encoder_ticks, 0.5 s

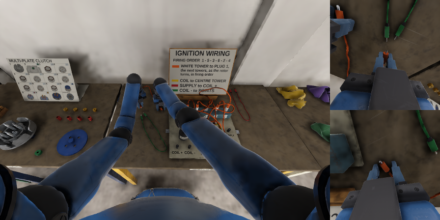R joints -23 58 26 0 -84 -166, 672 30 6, 0 0 -100, -14 99 0, 38. L joints -5 41 68 -1 -106 -144, 664 173 47, 4 2 -100, -52 85 -1, 13. Torso joints 617. Base. Head 0 52. Camera 105 0 710, 62 0 -79, 0 -100 0
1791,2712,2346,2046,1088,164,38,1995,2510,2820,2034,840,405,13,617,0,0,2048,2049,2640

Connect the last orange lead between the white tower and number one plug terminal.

1791,2712,2345,2046,1089,163,0,1995,2510,2820,2033,840,405,0,617,0,0,2048,2049,2640
